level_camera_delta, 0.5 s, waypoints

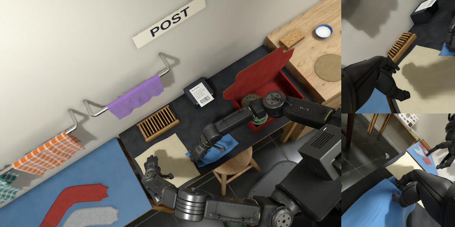R -142 1490 319, -1 100 -1, -81 -2 -59, 14, tips 14 32 100, 17 57 104, 4 62 104, -11 62 102, -23 63 92. L -338 1404 263, 0 100 0, 31 0 -95, 59, tips 13 -4 104, 18 -75 105, 3 -75 105, -11 -76 102, -23 -77 91. Base. Camera 1502, -18 92 35, 98 19 0

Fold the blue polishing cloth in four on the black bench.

R501504500500500500501t499495503i500498501m500495501r500491500l501490500 L500500500500500500501t500500500i500500500m500500500r500500500l500499500
